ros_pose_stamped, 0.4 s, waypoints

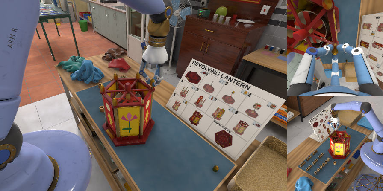R 540 72 1066, -4 0 -100, 78 -63 -3, 11, tips 0 -13 146, 11 7 145, -12 7 146. Base. Camera 186 -304 1396, 50 61 -62, 79 -61 4
pose: {position: {x: 0.5396, y: 0.0715, z: 1.0663}, orientation: {x: -0.903, y: -0.430, z: 0.018, w: 0.006}}
gripper: {position: 0.0112}
thumb: {thumb_x: 0.0000, thumb_y: -0.0134, thumb_z: 0.1457}
index: {index_x: 0.0113, index_y: 0.0068, index_z: 0.1452}
middle: {middle_x: -0.0123, middle_y: 0.0071, middle_z: 0.1459}
base: {forward: 0.0000, left: 0.0000, turn_left: 0.000}

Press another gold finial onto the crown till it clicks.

pose: {position: {x: 0.5403, y: 0.0709, z: 1.0562}, orientation: {x: -0.902, y: -0.430, z: 0.018, w: 0.007}}
gripper: {position: 0.0000}
thumb: {thumb_x: 0.0000, thumb_y: 0.0019, thumb_z: 0.1376}
index: {index_x: -0.0062, index_y: -0.0019, index_z: 0.1343}
middle: {middle_x: 0.0070, middle_y: -0.0055, middle_z: 0.1329}
